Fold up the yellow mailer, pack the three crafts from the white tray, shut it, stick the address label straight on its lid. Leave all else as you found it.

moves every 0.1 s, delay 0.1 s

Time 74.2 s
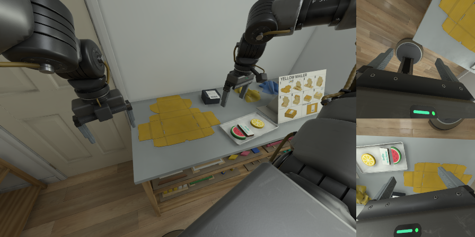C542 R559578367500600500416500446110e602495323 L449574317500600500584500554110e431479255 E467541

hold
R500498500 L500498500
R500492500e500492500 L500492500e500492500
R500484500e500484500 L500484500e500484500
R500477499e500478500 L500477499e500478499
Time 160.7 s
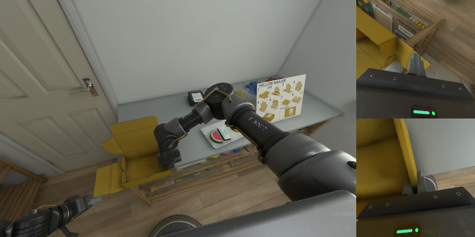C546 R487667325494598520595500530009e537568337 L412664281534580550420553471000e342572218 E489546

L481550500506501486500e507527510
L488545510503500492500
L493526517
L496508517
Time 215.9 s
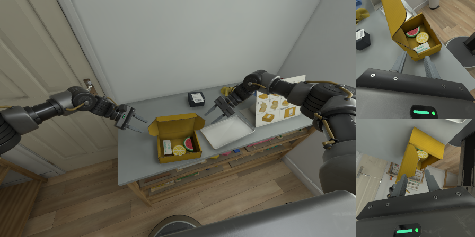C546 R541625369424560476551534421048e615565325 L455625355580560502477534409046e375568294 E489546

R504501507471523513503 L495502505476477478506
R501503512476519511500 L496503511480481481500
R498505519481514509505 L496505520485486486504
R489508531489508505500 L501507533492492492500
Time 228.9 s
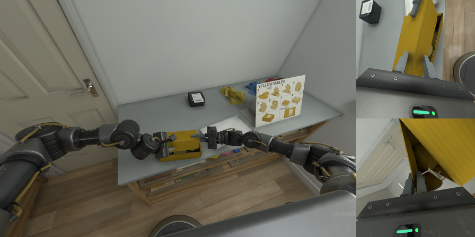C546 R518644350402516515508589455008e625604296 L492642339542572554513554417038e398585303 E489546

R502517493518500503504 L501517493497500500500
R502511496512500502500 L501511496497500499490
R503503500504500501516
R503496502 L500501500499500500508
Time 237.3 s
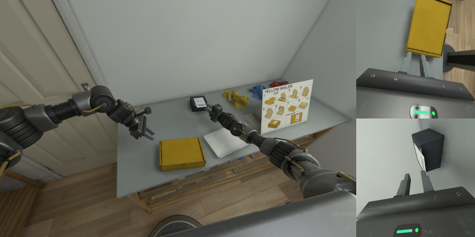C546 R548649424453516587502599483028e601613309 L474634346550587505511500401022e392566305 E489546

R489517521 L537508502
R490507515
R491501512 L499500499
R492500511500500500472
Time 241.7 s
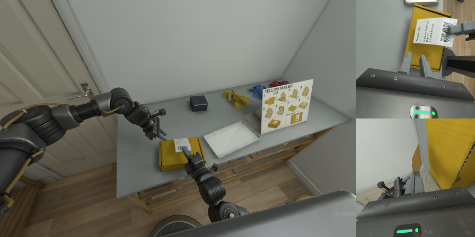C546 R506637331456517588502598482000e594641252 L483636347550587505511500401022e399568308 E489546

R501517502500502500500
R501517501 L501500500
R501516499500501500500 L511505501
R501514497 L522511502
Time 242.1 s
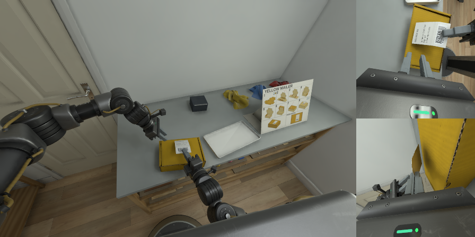C546 R506644332458517589501598482000e594641251 L485637347550587506511500401022e400569309 E489546

R501513497 L529515502
R501513497 L529515502e526507507
R501513496 L528515502
R500512495 L526516502
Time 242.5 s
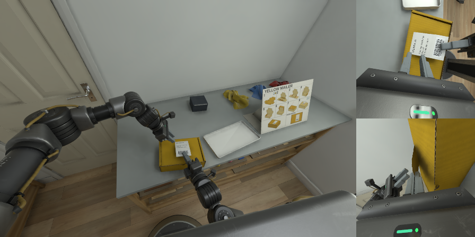C546 R506649330459517589501598482000e594641249 L496643348550587505511500401022e411572311 E489546

R500507497 L521520501
L513524501
R500500500 L506521500
L501515501
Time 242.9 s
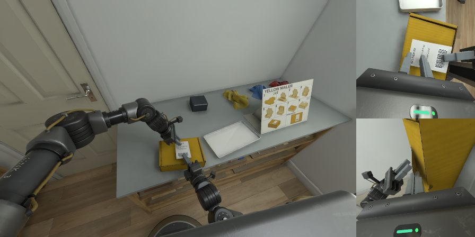C546 R507651330458517589501598482000e594641249 L502652348550587505511500401022e418577311 E489546

L499511500
R500500499500500500512 L500510499
R500498500
R500497500 L500507500
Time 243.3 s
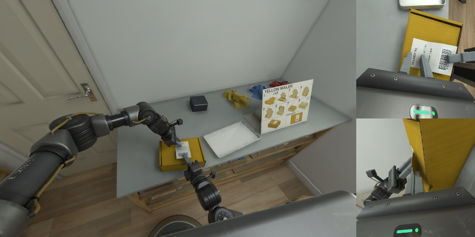C546 R507651330459517590501598482012e594641249 L502654349550586506511501401022e418579311 E489546

hold
R500499499
R501500494
R502500490
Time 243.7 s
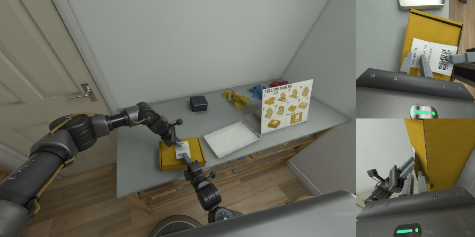C546 R507650329458516589501598482012e594641249 L502654349550586506511501401022e418579312 E489546

R502500487
R502500487
R501501486e502499491
R502499485500500500516 L500505499
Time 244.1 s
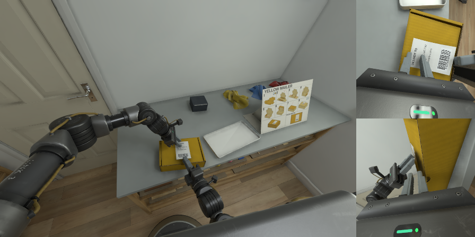C546 R507650323458517589501598482012e595641244 L502654349550586506511501401022e418579312 E489546

R509491476 L501497494
R518482469500500500531 L502490487
R533479477 L503489478
R546480491501500500531 L502494473
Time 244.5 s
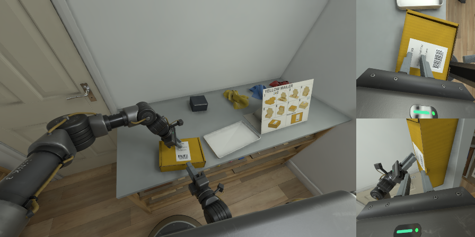C546 R515644312458517589502598482042e603637235 L503651344550587506511500401022e416579311 E489546

R554482501e555469508 L502504481
R555483504500500500517e556463512 L501510493
R555484504e555458513 L500513500
R554483503500501500515e552453513 L500511500
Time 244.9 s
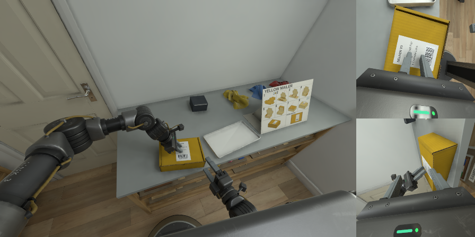C546 R534638313458517589502598482073e620627238 L503653339550587506511500401022e414581309 E489546

R554482502 L500507499
R549484503 L500505498
R532491504 L500498493
R513497503 L501490487e496492502
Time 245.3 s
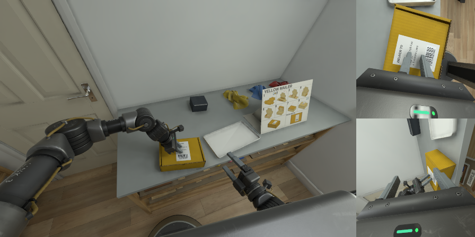C546 R554632314458517589502598482087e640606244 L503654339550586507511501401023e414582310 E489546

L502488479
R499499498501500500500 L502493474
L501504479
L501510492
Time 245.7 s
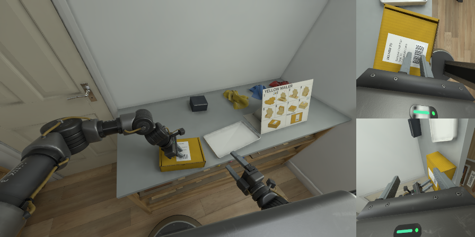C546 R556631314458516590502599483087e643602245 L504651330550587506511500401022e412581309 E489546

L500512500
L500512501
L500507500500501500500
L499504499
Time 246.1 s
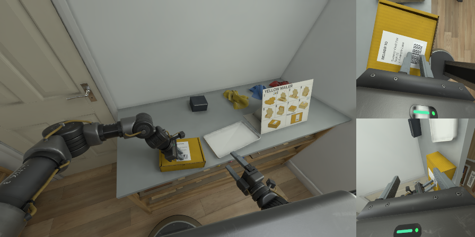C546 R556631314458516590502599483087e643602245 L505655330550586506511501401022e412584309 E489546

L496487499
L491469499499500501514
L477462498
L463470495500500500527
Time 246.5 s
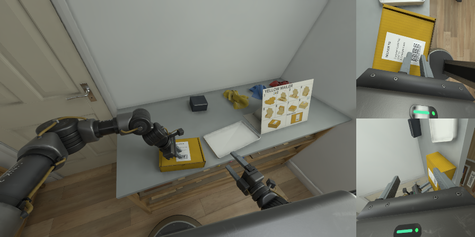C546 R556631314458516589501598483087e642602244 L500645329549587506511500401032e407578308 E489546

L454477494e455481488
L451480494499500500516
L451481495
L453482495499500500513
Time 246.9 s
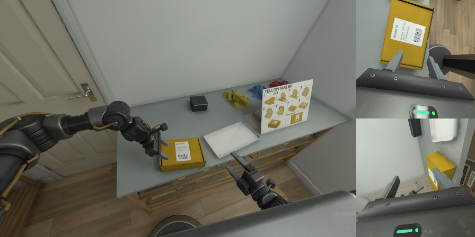C546 R556631314458516589502599483087e643602245 L481636327549587505511500401062e390571303 E489546

L452481494
L452482494500501500512
L452482494
L455483495
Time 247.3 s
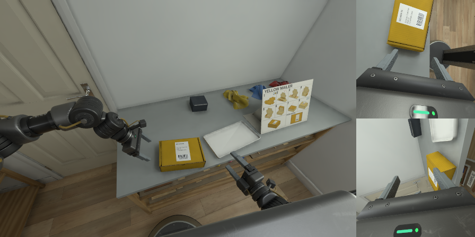C546 R556631314458516589502599483087e643602245 L464630325550587505511500401087e377566296 E489546

L471489497e479486483
R500500500 Le492494493
L500500500
hold
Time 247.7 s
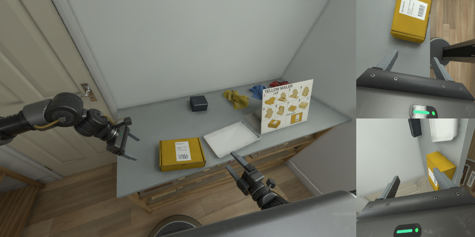C546 R556631314459516590502599483087e643603245 L454626324550587505510500401087e368562288 E489546

hold
hold
hold
hold
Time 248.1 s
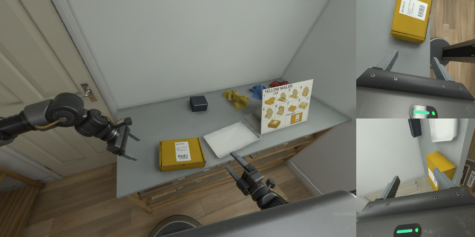C546 R556631314458516590502599483087e643603245 L454626324550587505510500401087e368562288 E489546

hold
hold
hold
hold
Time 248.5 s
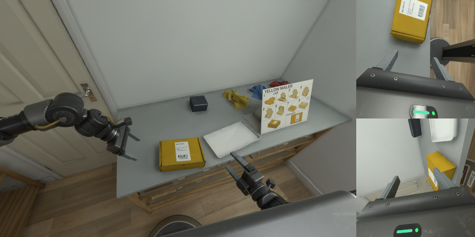C546 R556631314458516590502599483087e642603245 L454626324549587505510500401087e368562288 E489546

hold
hold
hold
hold
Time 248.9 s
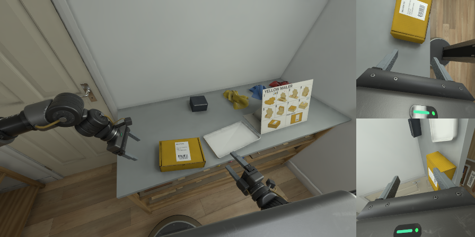C546 R556631314458516590502599483087e642603245 L454626324549587505510500401087e368562288 E489546

hold
